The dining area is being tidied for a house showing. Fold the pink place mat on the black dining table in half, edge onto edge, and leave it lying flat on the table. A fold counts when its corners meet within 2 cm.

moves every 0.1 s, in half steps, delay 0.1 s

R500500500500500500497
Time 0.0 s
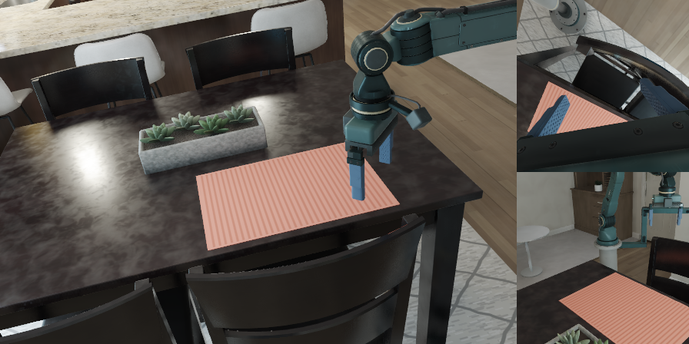C533 R532624420500600500444500417110

R499500520500504500500
R499500548500510500493
R500502582500518500500
R500504605500522500495
R498506617500524500500
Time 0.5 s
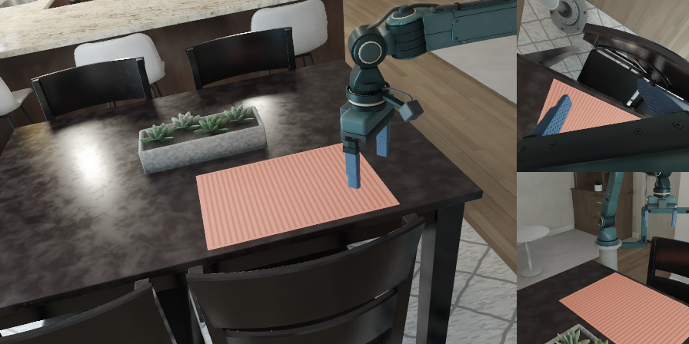C533 R532624433500600500437500422098

R497508623500526500496
R499514624500526500500
R499516624500526500495
R497522623502526501500
R498526622502526501495
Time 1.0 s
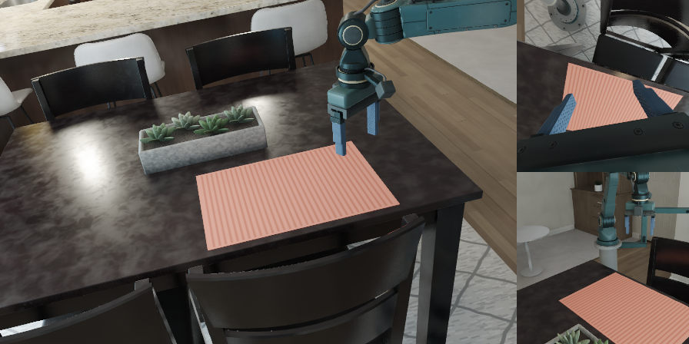C533 R532627462500600499422500437089

R497532619502526501500
R499538620500526500496
R497548615501526498500
R499556611501526498500
R498568599502526501500
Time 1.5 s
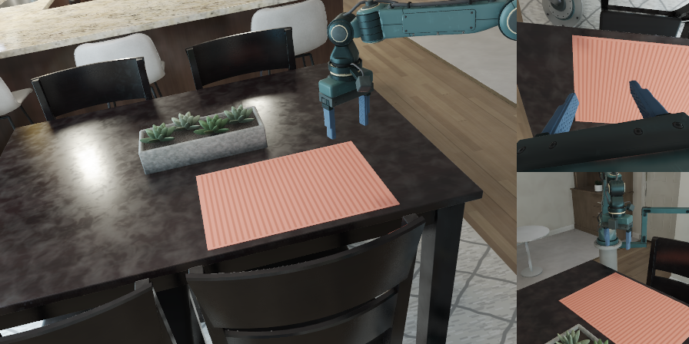C533 R531637489500600500411500455080

R500580591502524501500
R499594575502524501500
R499604562500524500500
R500602540500524500500
R499594524500522500500
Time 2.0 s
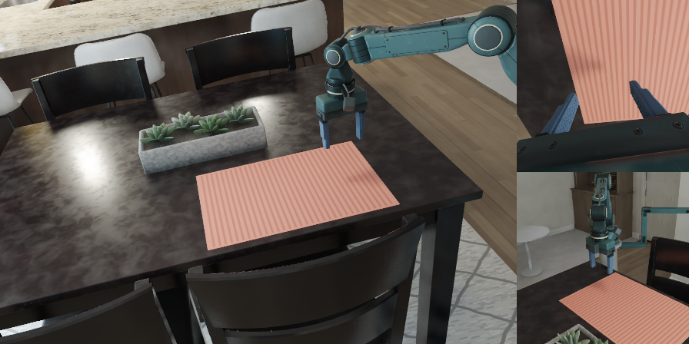C533 R531658506500600500404500474080

R500566509502514501500
R500534504
R500510500500502500500
hold
hold
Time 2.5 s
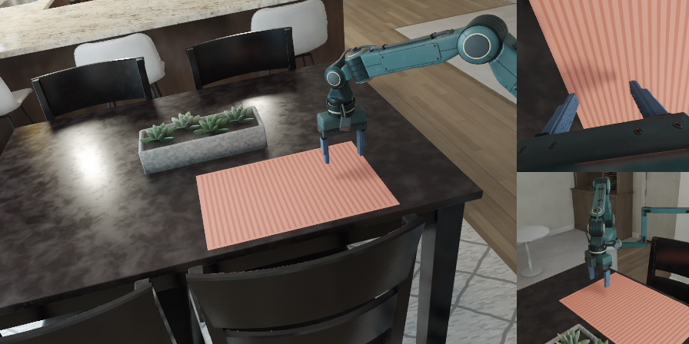C533 R531667507500600500402500480080

R501526498
R501554498
R502568496
R500558496
R499542497
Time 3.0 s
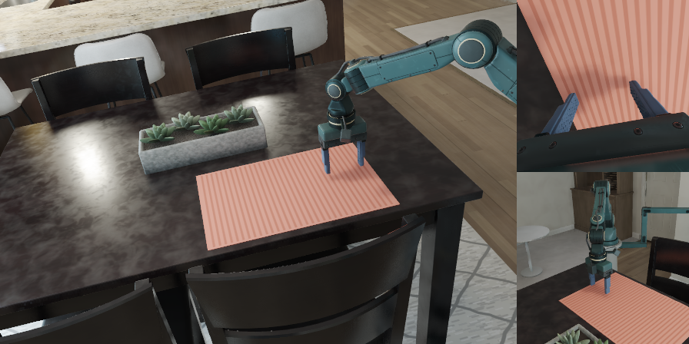C533 R531677507500600500402500480080

R501532498
R500518500
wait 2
R504508500
R508504502
R519504503
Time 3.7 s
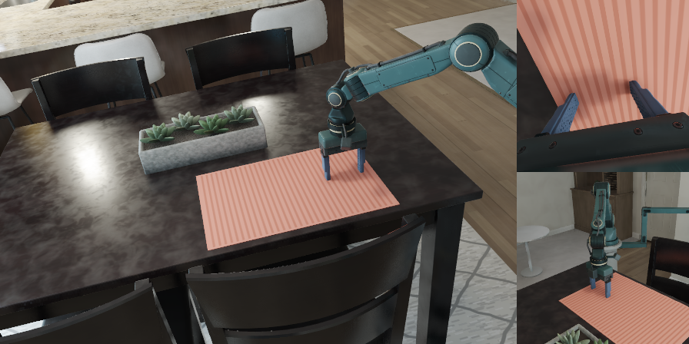C533 R531680506500600500402500480080

R533504505
R547504508
R559504511
R573504516
R583504516
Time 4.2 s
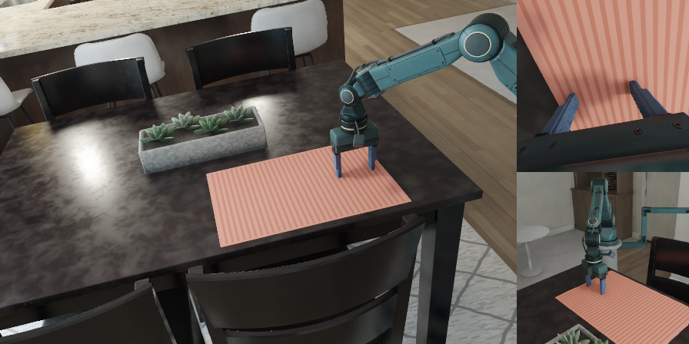C533 R542680509500600500402500480080

R590504517
R590504517
R583504516
R573504514
R560504509
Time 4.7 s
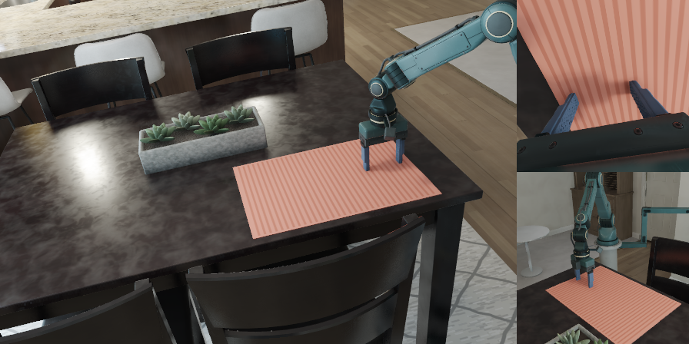C533 R560680512500600500402500480080

R547504508
R530504506
hold
hold
hold
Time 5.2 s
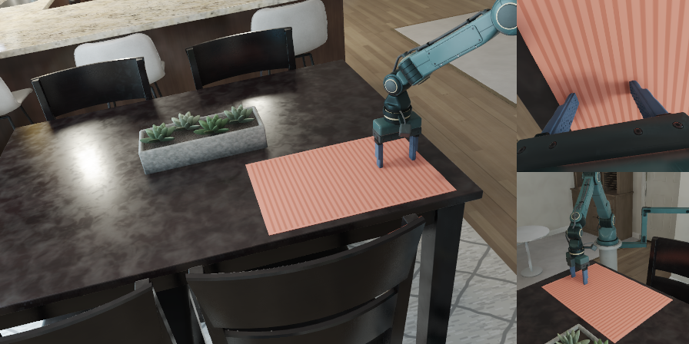C533 R566680514500600500402500480080

R507484495500498500500
R512464488497494501490
R523446476497490501481
R536446462496488503467
R553450441496486503500
R566460430495484502483
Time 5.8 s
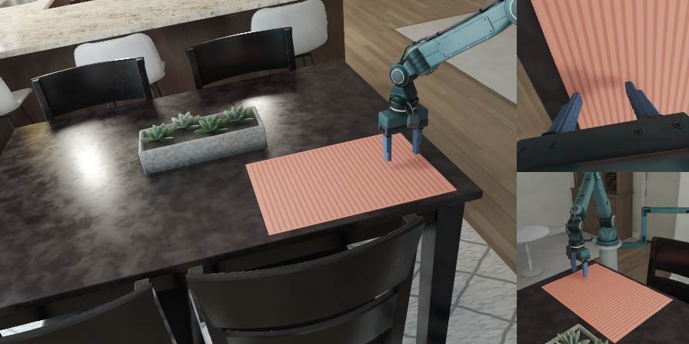C533 R571671508499600498404498474047

R570474425495484502500
R572488426495484502500
R563504435495486502500
R548516448496488500500
R528514469
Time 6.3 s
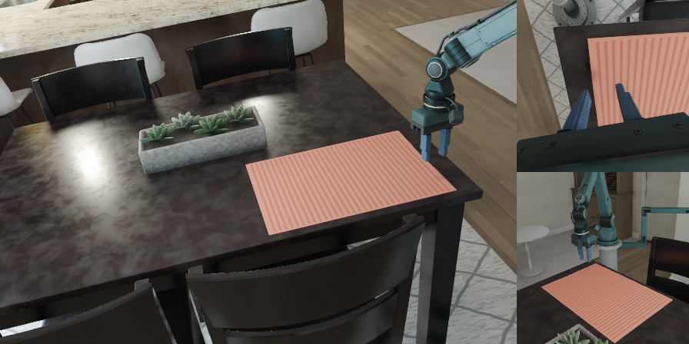C533 R587667492498600494407496462040

R513508486
hold
hold
hold
R497522501
R495542502
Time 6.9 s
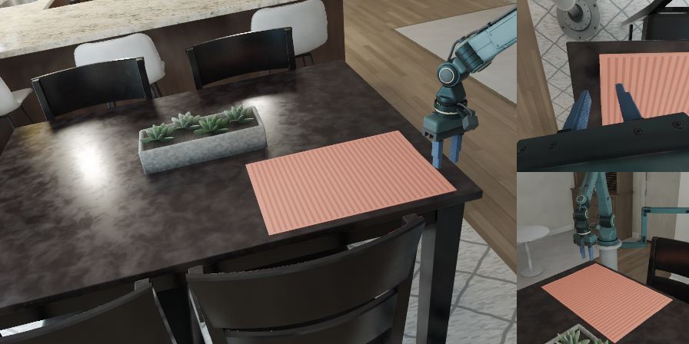C533 R590669490498600494408496461040

R495554502
R495546502
R496536500
R497526501
hold
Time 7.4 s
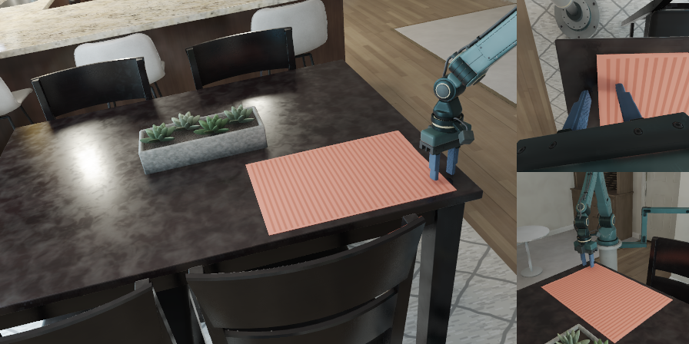C533 R588679490498600493408496461040

R499506502
hold
hold
R494504499
R486502497
R481502497
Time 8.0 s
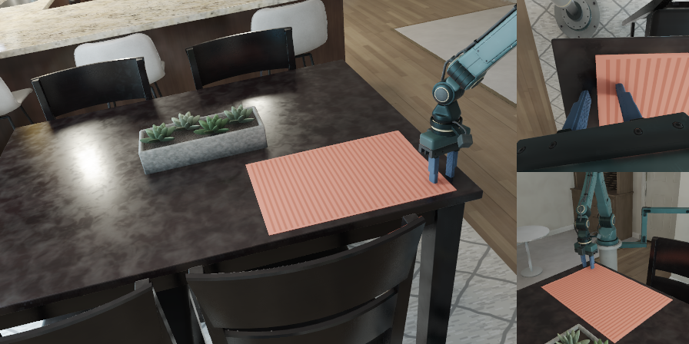C533 R588680490499600494408496461040

R479500497501498503500
R485496499508500506500
R489492499518504509500
R492486498528510511500
R489482499535514515500
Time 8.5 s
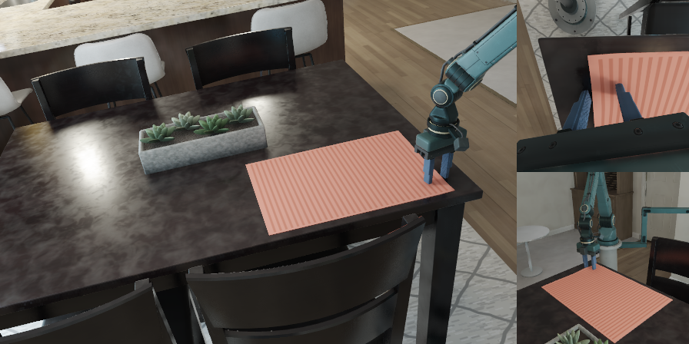C533 R584678489494600503407496462040

R487480500538516514500
R484482501540518513500
R479484501539518512500
R479488498537518511460
R485494499525516508500
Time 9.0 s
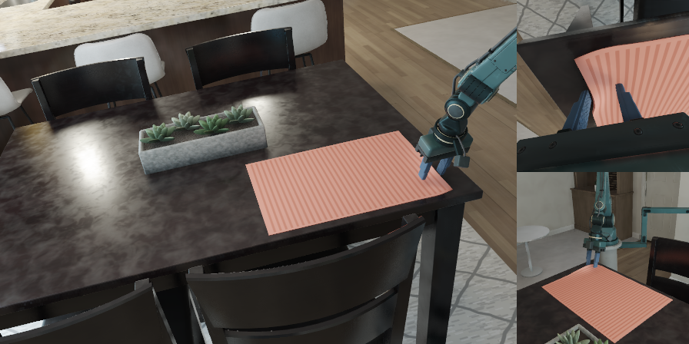C533 R580675489486593535403495474040

R493500501513514502500
hold
hold
hold
hold
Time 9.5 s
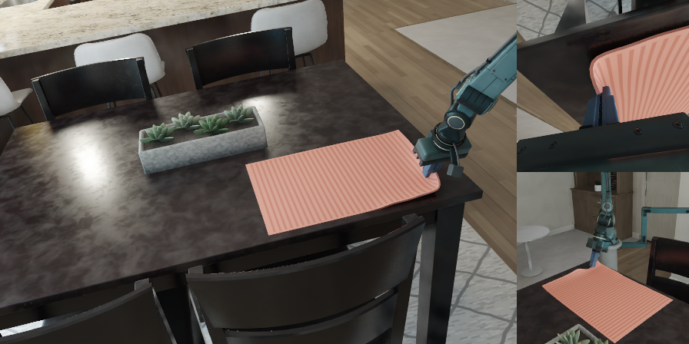C533 R579674489488591541402496480002

hold
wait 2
R505482504504496487500
R509462509506492474500
R505448512506490470500
R503448513505494476500
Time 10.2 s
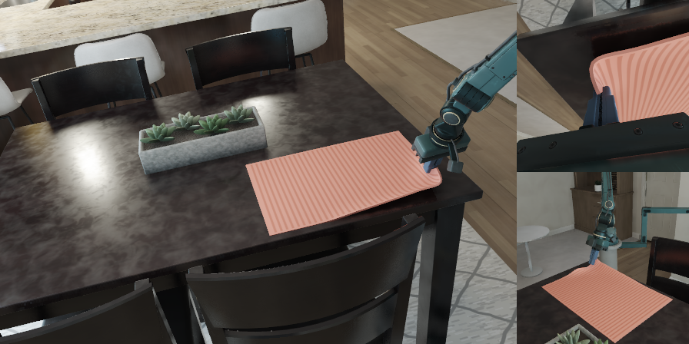C533 R581669491497590543403508476002

R491454513503502484500
R481458515502508492500
R464460514502514496500
R454458513501520498500
R438452512501524494500
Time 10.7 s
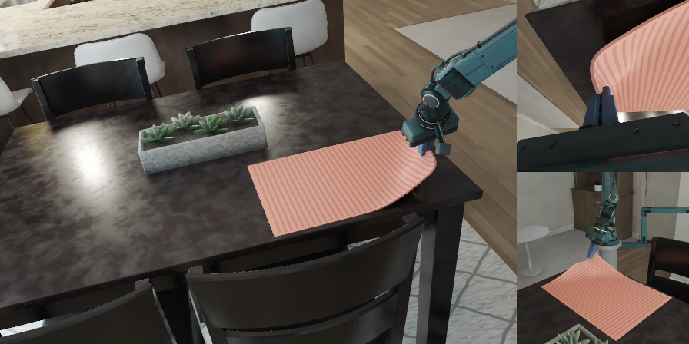C533 R575659494507590544403516483002

R431446513501526489500
R420444512502526487500
R412446511503524490500
R406450510502520496500
R402454510500516504500
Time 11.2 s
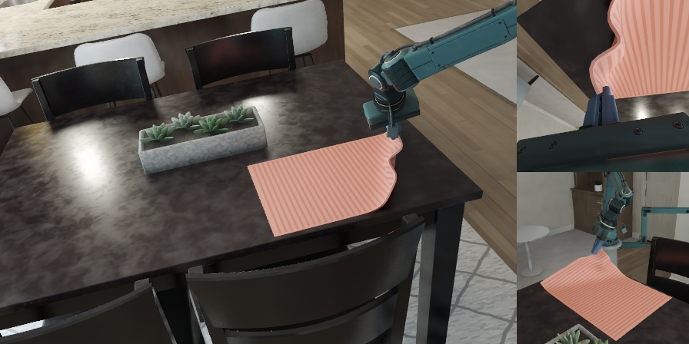C533 R556646496521588542403523502002

R397458510501514512500
R395464509502512514500
R399472506503508517500
R406482505503504517500
R406490505503500517500
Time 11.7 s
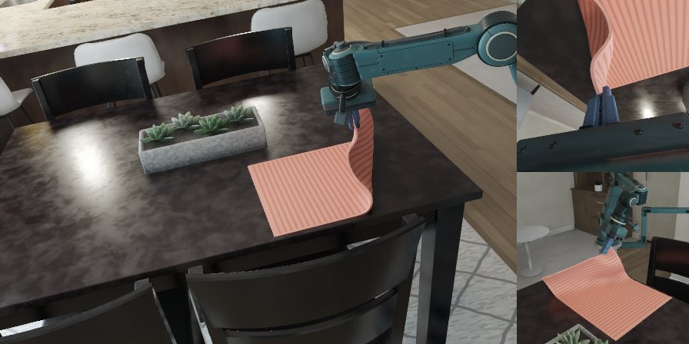C533 R533638498515590541401512511002

R401498503502494519500
R395504500501486521500
R392510498501478521500
R390516497502470519500
R391524495501464516500
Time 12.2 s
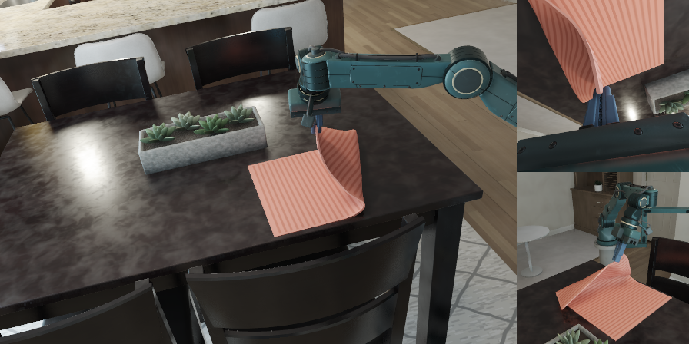C533 R510640497497591542400498499002

R409522495501466512500
R444514497
R476504499498492504500
R494500499499498502500
hold
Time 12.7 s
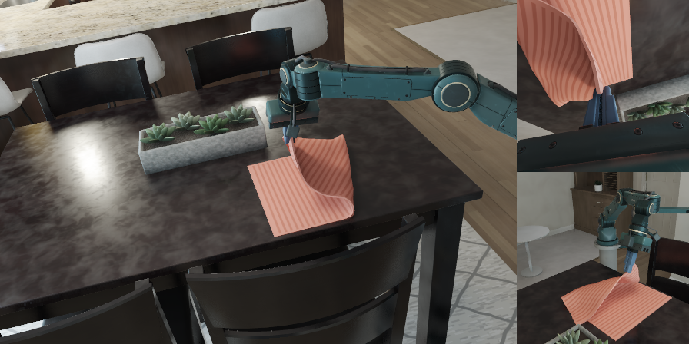C533 R498643497486590540402492484002

hold
hold
hold
hold
hold
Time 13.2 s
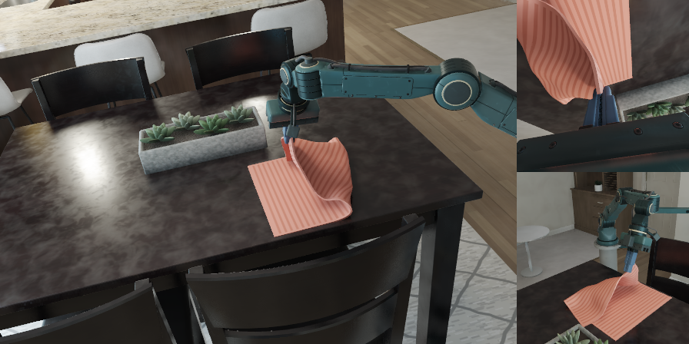C533 R498643497486590541402492484002

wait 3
R487510485499490502500
R473520469499480502500
R464536451499472502500
R463548444499470502500
R466566437498470504500
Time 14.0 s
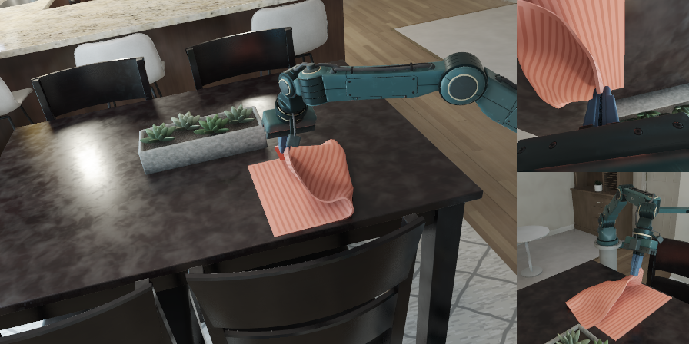C533 R492649489480590538405492469002

R473574433498472504500
R482578433
R491574436500492500500
R499566444502504496500
R502558450503508495500
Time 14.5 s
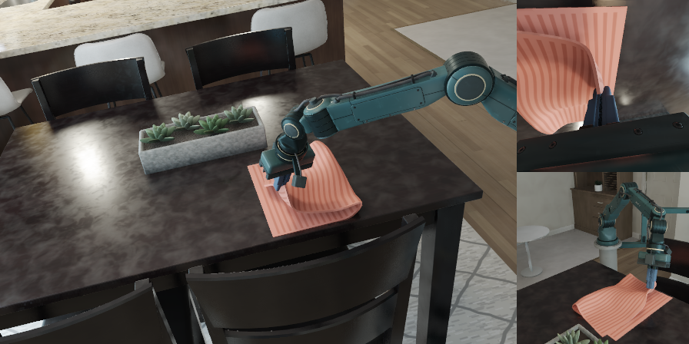C533 R489666474475590535409491459002

R502536468502508496500
hold
R501502498
hold
hold
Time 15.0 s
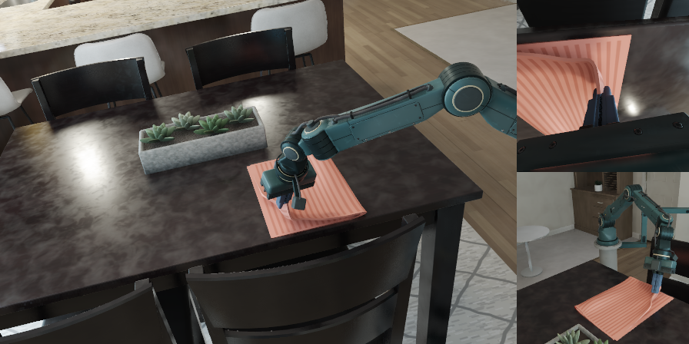C533 R489671470478590537408493462002

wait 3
R498512495501510498500
R496522489502518496514
R496522489502516496500
R498510495501508498500
hold
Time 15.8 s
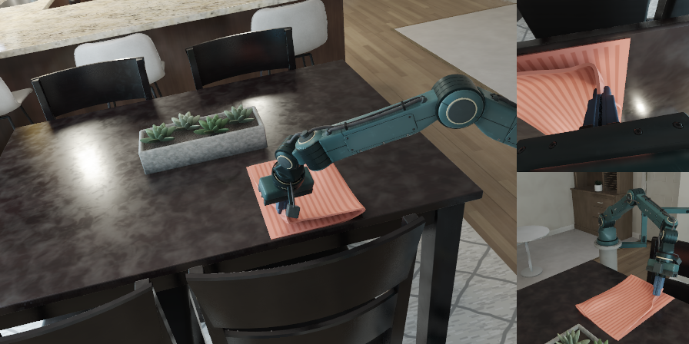C533 R489674469483590539405495470016

R496500498
R486500497
R474500494
R469504487500504500500
R469506481500508500500
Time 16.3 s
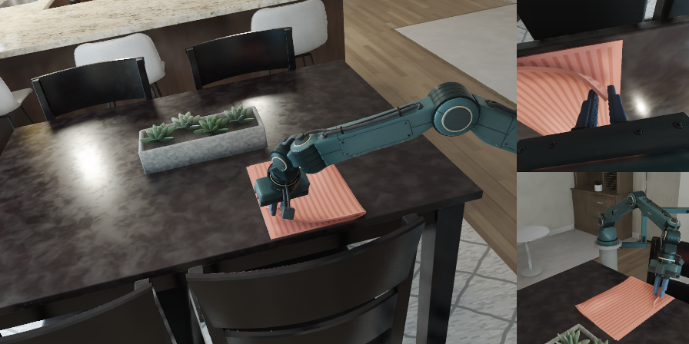C533 R485674468483590539405495470016

R477512475500512500500
R483516472500512500500
R488522470500510500500
R491522473500508500500
R495516482500506500500
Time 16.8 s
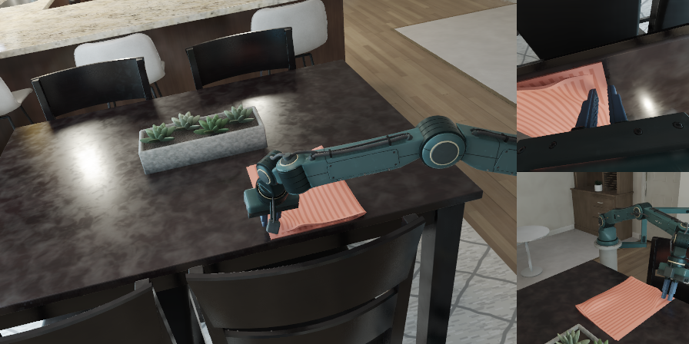C533 R481678462486591540402495479016

hold
hold
hold
R511476505498500499508
R524448510496500498518
R543420521492500498500
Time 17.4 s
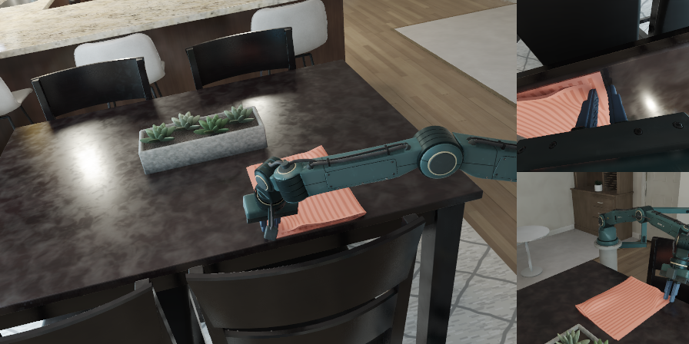C533 R482676461487591540402495480016

R559414529487500494527
R574414541479500492500
R582418547476500490507
R586426551472500489500
R580438546473498487500
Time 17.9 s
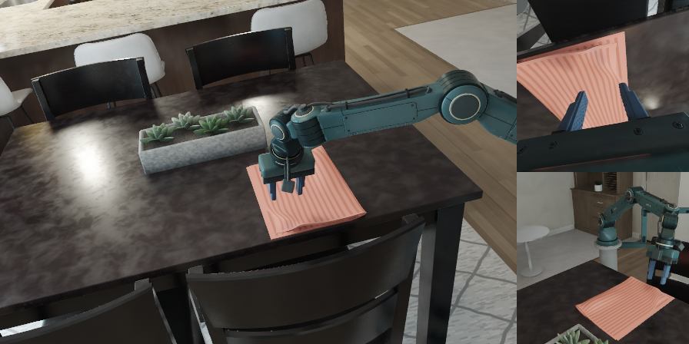C533 R497657469492596527402497481050

R555462534482498491500
R526484515491500496500
hold
R500500500
hold
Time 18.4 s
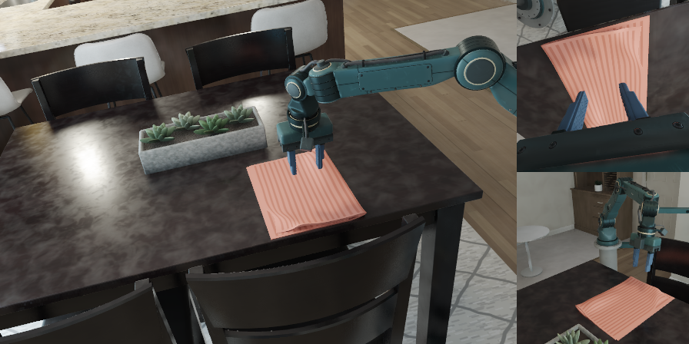C533 R506650474497599517402500480050

R491508496498492499508
R478520491496478498500
R466534488495466496516
R464542487494462495500
R465544485494462495523
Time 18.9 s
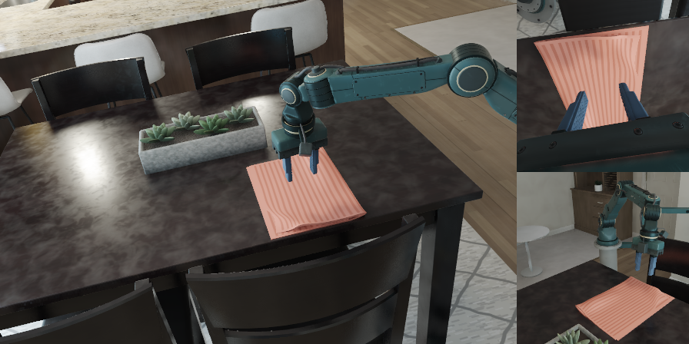C533 R501656472496599514407502463050

R470546488493462496500
R474548489493462496531
R478552491491460496500
R482554491491462496505
R487554494491462496500
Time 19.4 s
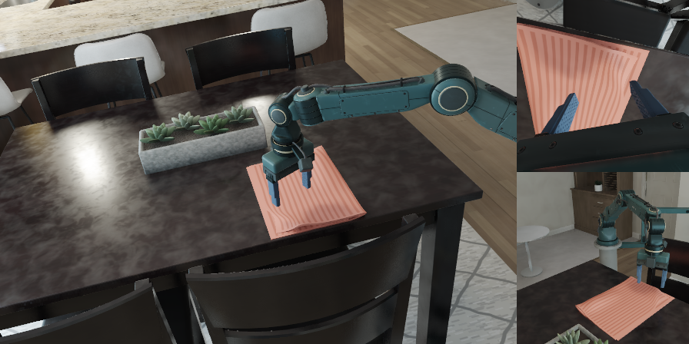C533 R495667470497600506423502437086

R491554496493462496500
R496552498494464495500
R499546497495468496500
R501540498495472497500
R501528498496480498500
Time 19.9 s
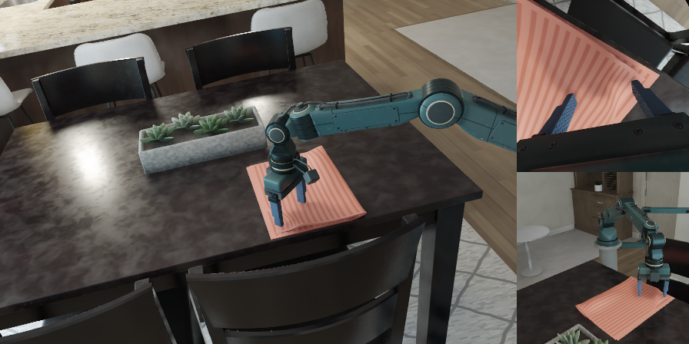C533 R494679469500600501443501418086

hold
hold
hold
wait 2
R499506497500500500504
R499506497500500500508
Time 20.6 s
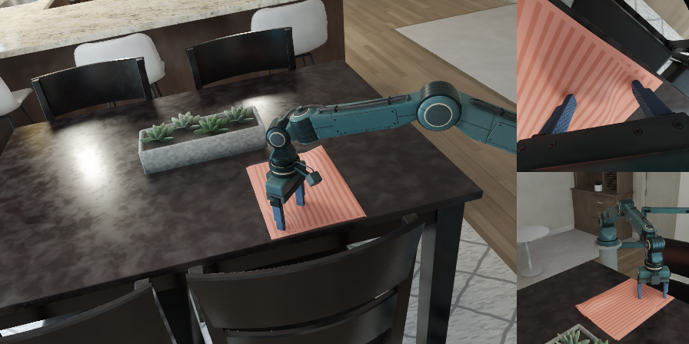C533 R494680469500600500447500415086

R497506496
R498504495500502500509
R498506495
R496506494500500500505
R496506494
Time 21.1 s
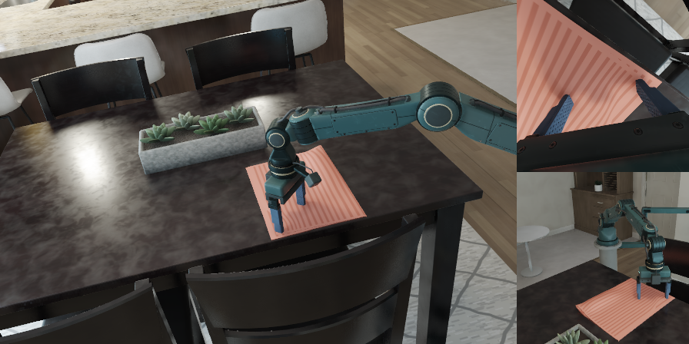C533 R493680468500600500447500415102

R496504494
R498506495
R498506495
hold
hold
R499508497
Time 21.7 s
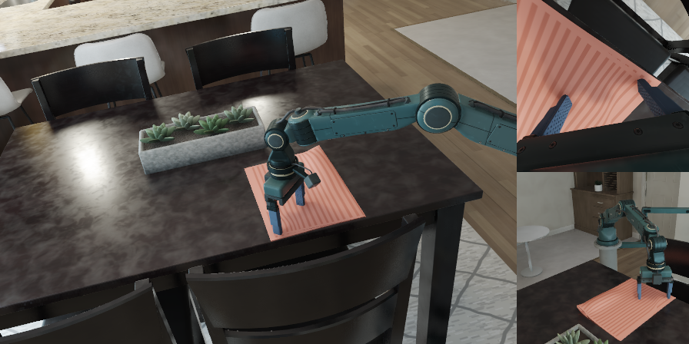C533 R493680467500600500447500415103

R499512497498502499503
R498512495
R498512495500504500507
R496512494500504500500
R496512494
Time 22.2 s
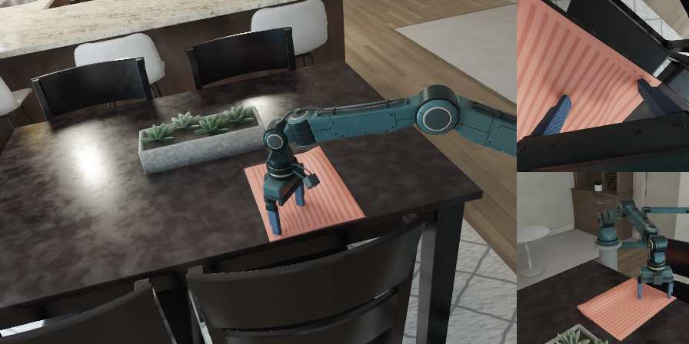C533 R492680467500600500446500416109

R495512496498504499500
R496512494
hold
R499512497500502500500
R499512497
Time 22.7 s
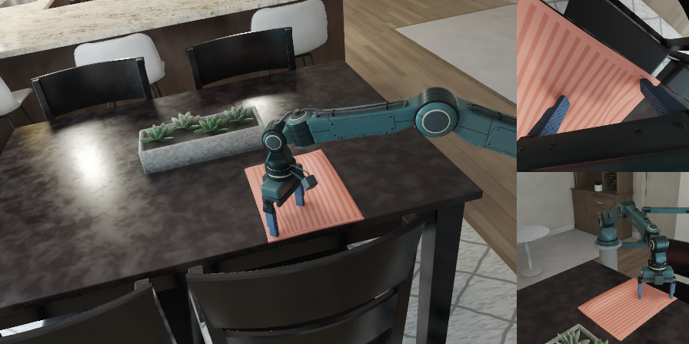C533 R492680466500600500445500417109

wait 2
R501494498
R502474501500500500493
R509452518500490500500
R519444543500480500483
R533452570500470500500
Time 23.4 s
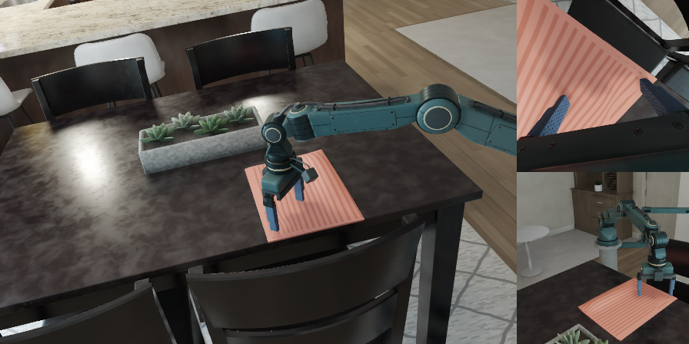C533 R493673469500600500449500414110

R540460586500464500473
R546470596500462500500
R549478600500462500491
R550484602500462500500
R549488604500462500492
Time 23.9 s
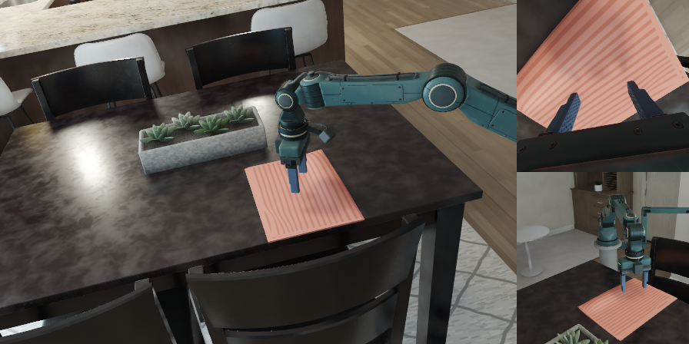C533 R503666491500600500477500403074

R548492602500462500500
R547496599500462500500
R547500599501462498500
R546504596501464498500
R539512584500468500500
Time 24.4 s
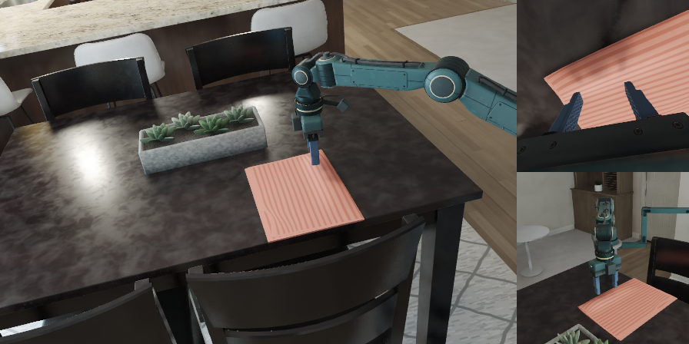C533 R514665514500600500508500400066

R534516568500474500500
R520514541500484500500
R507506517
R499500502502498501500
R498500499
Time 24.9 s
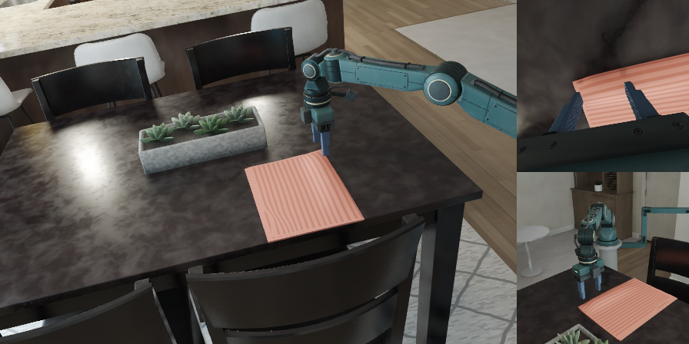C533 R519667524500600500520500402066

hold
hold
R500520500
R500540500
R500554500
